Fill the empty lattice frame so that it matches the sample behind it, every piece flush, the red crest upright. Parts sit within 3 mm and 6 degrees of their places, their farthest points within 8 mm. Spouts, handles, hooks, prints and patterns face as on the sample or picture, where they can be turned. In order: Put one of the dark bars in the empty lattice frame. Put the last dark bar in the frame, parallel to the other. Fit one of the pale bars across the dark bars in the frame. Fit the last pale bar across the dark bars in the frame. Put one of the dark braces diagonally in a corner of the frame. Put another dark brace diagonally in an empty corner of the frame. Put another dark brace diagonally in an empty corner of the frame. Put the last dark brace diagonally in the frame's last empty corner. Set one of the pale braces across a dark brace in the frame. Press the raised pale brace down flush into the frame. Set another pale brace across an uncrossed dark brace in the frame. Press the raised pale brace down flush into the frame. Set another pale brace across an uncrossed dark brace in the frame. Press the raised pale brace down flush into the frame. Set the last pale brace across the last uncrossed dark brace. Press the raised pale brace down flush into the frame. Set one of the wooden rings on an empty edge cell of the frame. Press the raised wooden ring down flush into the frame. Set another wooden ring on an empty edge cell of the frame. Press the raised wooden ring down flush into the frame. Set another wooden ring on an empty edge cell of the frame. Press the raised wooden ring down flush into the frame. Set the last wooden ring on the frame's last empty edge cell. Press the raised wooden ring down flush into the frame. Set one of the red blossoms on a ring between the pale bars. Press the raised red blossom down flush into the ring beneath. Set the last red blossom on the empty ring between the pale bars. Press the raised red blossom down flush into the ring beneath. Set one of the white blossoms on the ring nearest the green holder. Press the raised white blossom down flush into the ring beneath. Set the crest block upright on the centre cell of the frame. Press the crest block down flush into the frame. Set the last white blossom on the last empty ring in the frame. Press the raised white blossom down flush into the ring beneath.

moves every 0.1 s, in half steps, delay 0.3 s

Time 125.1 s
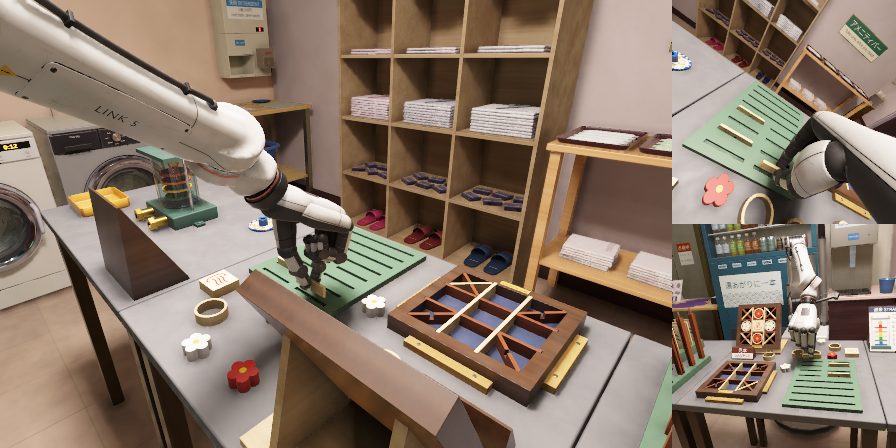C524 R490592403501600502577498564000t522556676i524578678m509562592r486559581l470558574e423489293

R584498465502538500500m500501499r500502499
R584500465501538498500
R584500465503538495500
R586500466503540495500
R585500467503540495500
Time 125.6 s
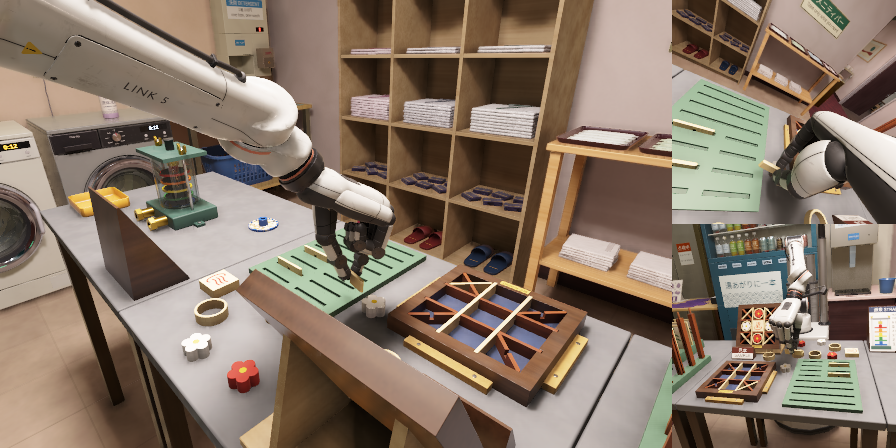C524 R511586394502600505594497535000t521556676i524578678m509564589r486561580l469559572e427489294

R581502468501538494500
R573504470501534494500
R558512475501526496500
R539520482501518496500
R522524490499510496500
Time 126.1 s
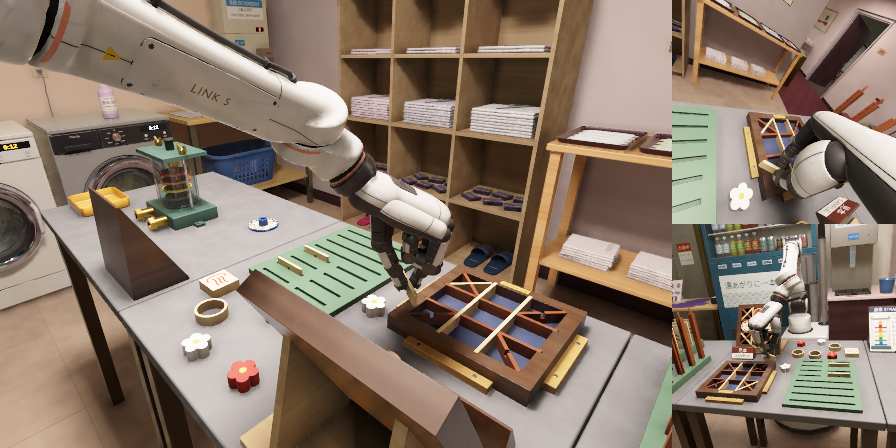C524 R533586386506600506600494500000t521556676i524578678m509564589r486561580l469559572e435492301

R505524497500504498500
R500514498
hold
Rt502510497
hold
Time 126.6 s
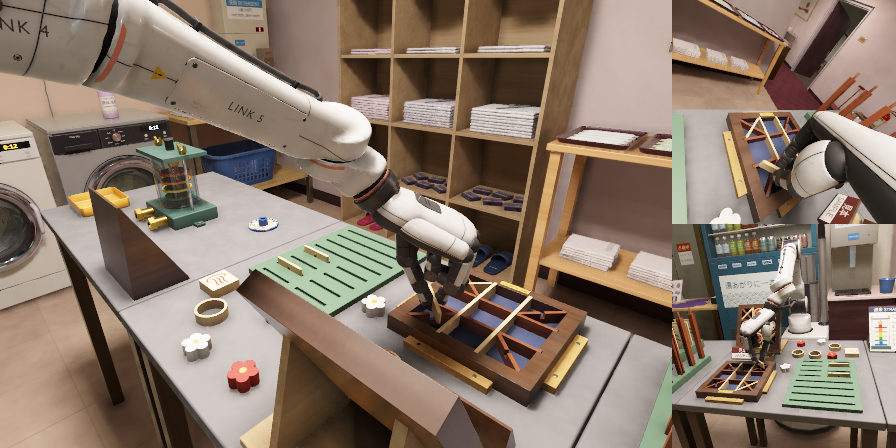C524 R539592384508600506599493492000t521556676i524578678m509564589r486561580l469559572e438494304

hold
hold
hold
R498500499501502498500
R496502499503502495500
R496504499
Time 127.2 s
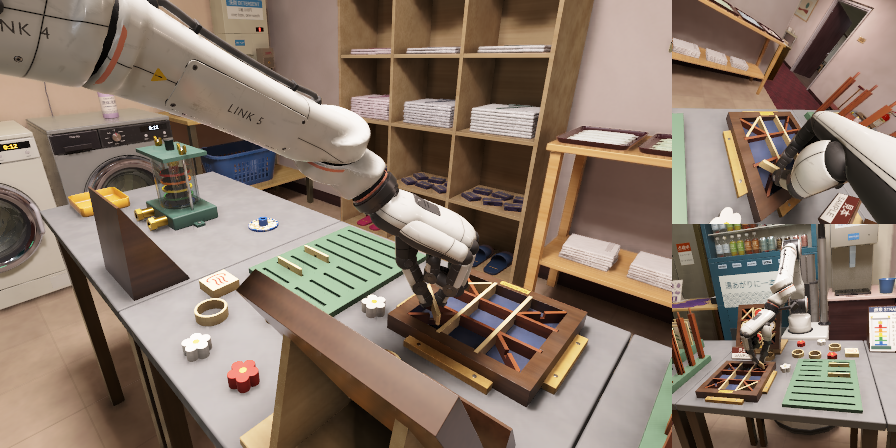C524 R539592384508599506599492492000t522555676i524578678m509564589r486561580l469559572e438494304

R498504499
R500504498
R500502498
R499502496
hold
